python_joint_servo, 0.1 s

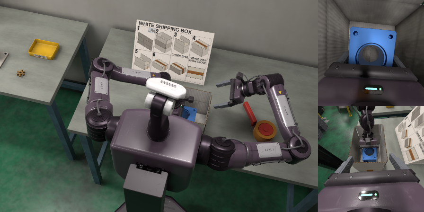R joints 62 69 -54 103 -72 40 36, 460 -186 286, -5 81 -59, 100 6 0, 110. L joints 81 23 -106 97 -49 -3 -109, 433 -51 69, 0 -41 -91, -100 -1 0, 100. Torso joints 820. Base. Camera -529 -125 1639, 53 11 -84, 25 -97 3
right.servo_j([1.080, 1.207, -0.942, 1.789, -1.264, 0.690, 0.632])
right.gripper.move(0.110)
left.servo_j([1.419, 0.405, -1.849, 1.698, -0.848, -0.059, -1.899])
left.gripper.move(0.100)
torso.move(0.820)
base.move(0.000, 0.000, 0.000)

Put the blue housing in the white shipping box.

right.servo_j([1.078, 1.210, -0.941, 1.793, -1.260, 0.691, 0.632])
left.servo_j([1.408, 0.404, -1.856, 1.691, -0.837, -0.065, -1.910])
left.gripper.move(0.085)
